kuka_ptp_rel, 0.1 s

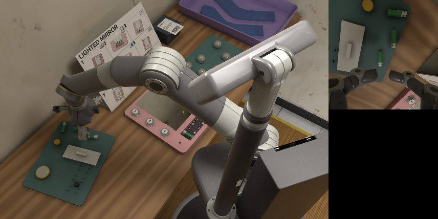R joints -58 44 -7 87 -17 57 60, 460 485 96, 10 -4 -99, 93 -36 10, 20, tips 0 -23 158, 30 124 157, 0 21 160, -30 125 157. Torso joints 734. Base. Camera -357 431 1270, 55 -18 -81, -31 -95 0

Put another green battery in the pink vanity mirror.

PTP_REL {A1 0.20, A2 0.90, A3 0.21, A4 0.39, A5 0.36, A6 -1.69, A7 0.10}
